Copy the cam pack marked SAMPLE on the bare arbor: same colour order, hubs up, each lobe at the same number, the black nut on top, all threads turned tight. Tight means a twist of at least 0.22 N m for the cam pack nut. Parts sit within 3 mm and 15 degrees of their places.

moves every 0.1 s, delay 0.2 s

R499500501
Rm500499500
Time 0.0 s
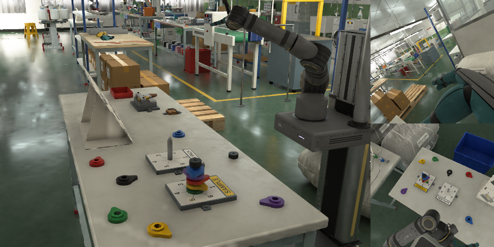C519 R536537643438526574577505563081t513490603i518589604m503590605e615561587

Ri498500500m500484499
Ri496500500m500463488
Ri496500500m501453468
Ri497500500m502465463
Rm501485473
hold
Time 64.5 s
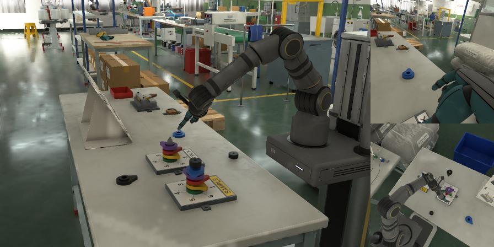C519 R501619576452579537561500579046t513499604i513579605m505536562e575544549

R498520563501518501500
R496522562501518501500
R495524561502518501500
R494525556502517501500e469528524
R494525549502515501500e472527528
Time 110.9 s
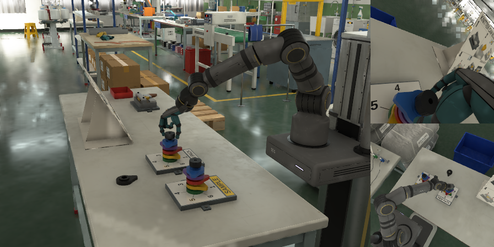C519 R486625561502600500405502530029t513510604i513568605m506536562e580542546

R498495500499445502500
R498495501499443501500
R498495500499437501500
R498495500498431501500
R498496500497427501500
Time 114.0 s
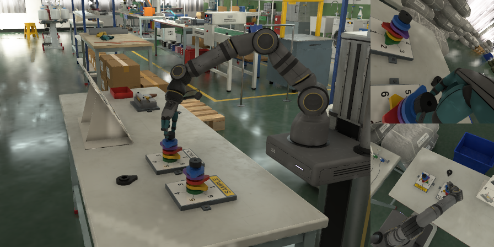C519 R486624560500600500435500424017t512518604i512558605m506536557e571543580

R501500501500561500500
R501501500500555500500m500500498
R500501500500553500500
R500501500500553500500t501516495m500501498
R500500500501556500500
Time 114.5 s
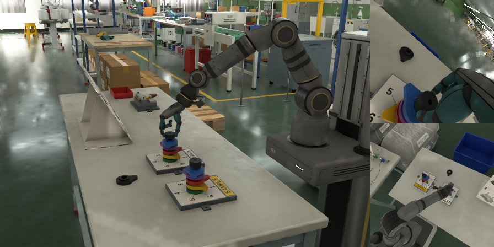C519 R486624561501600498400501506016t513520604i512560605m506537554e579537562

R500500500502563500500
R500499500503569500500
R500498499503573500500
R500498499503574500500
R500499499502574499500
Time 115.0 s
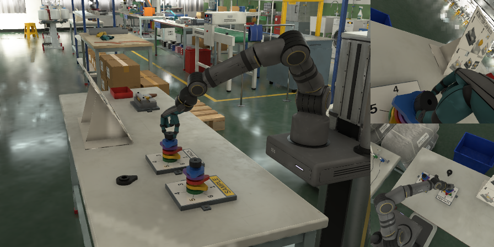C519 R486624561500600498441502581017t514519604i512559605m506537553e579551533

R500499499502571499500
R501500499501562499500
R501500499501549499500
R501500499500530499500
hold
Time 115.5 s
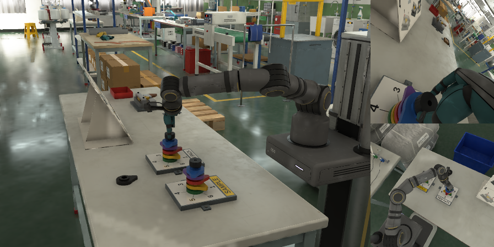C519 R486624561499600500518500598017t512519604i512559605m506537553e563572533

hold
hold
hold
Rt501515497i503484496
R500499499500497500500t500507499i501493499
R500499499500488500500t500499500i499500500
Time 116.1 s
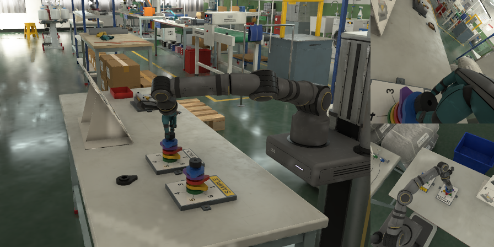C519 R486624561500600500530500595017t513519604i512559605m506537553e559574536

R500499500500476500500t500499500i500501500
R500499500500458500500t500498500i500501500
R500499501500442500500t499497500i500501500
R501499500500431500500t500495500i500504500
R501500500500426500500t500494500i501507499m500499504
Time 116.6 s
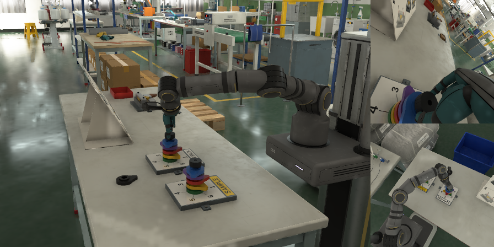C519 R485624561500600499486501599022t513516604i512563606m506537553e567567530

R502501500501425501500m500500505
R501502501500426501500i501503500m500501506
R501502500500430501500m500500505
R501500500500435501500m499499504
R500497499500439502500i500499500m499499503e499471576
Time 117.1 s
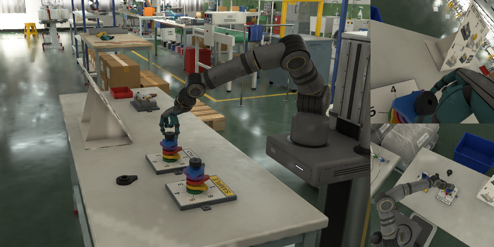C519 R486625561502600499414502552030t513511604i513569605m506537559e580545540

R499495499500442502500m500500502
R498495500500443502500
R498495501500440502500
R498495500499434502500
R498495500498429502500
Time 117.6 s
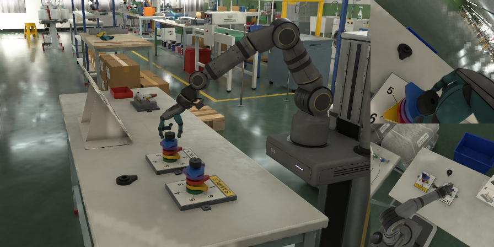C519 R486625561502600501406502467029t513511604i513568605m505537562e577538568

R498497500497426502500
R498498501497425501500
R499499501498425501500
R500499501499431500500
R501500502499441500500
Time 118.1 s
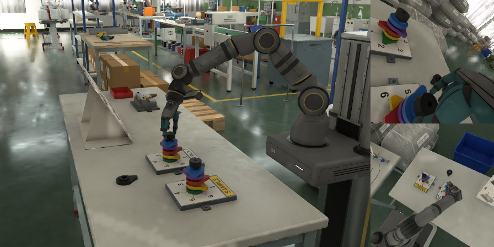C519 R486624560500600500466500406029t513511604i513568605m505537562e565549582

R501501502500459500500
R501501501500477500500
R501500500500490500500
hold
hold
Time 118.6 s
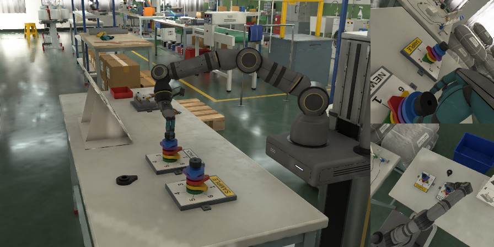C519 R486624561500600500522500402029t513511604i513568605m505537562e554564583

hold
Rt500504500i500496500
R499500500500501500500t500505500i500495500
Ri500495500
R500500500500502500500t500504500i500495500
Rt500504500i500495500
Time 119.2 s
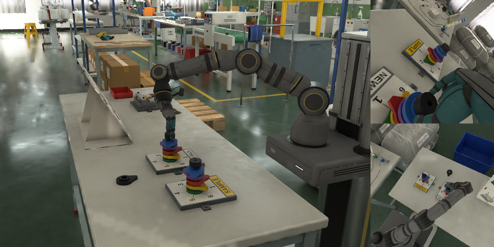C519 R486624560500600500522500402024t513514604i513564605m505537562e554564583

R500499500500503500500t499500500i500495500
R500499500500511500500t500504499
R500500500500522500500t501511498i501490498m500500498
R500500501500541500500t502519496i502484495m500500497e527460500
R500499500500556500500t502516497i502486496
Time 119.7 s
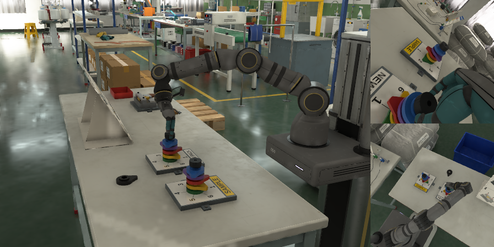C519 R486624560500600500516500401021t513515604i513561606m506537562e556561583

R500499501500568500500t502516496i501486496m500500497
R501499501500572500500t503518496i502485496
R501499501500574500500m500500497
R501500501500573500500i502485496
R502500501500568500500m500500497
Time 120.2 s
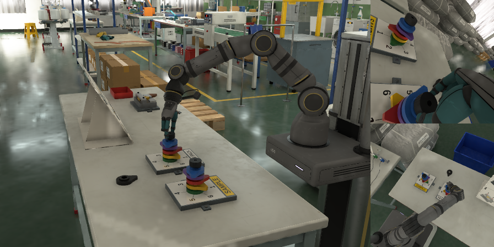C519 R486624560500600500441500419018t511517604i513559605m506537558e571543579

R501500500500561500500
R501500500500555501500
R500500499500553501500t505514496m500500498
R500500499500553500500
R500500499501557500500
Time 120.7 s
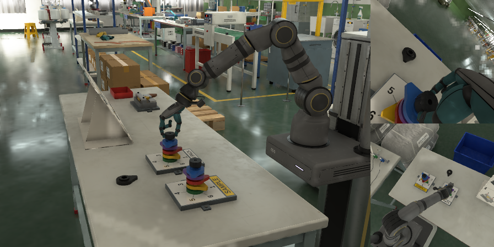C519 R486624561501600499400501500017t512519604i514560605m506537554e579538561

R500499499502563500500
R499498498503569500500
R499497498503573500500
R499498498502574500500
R499498498502575500500
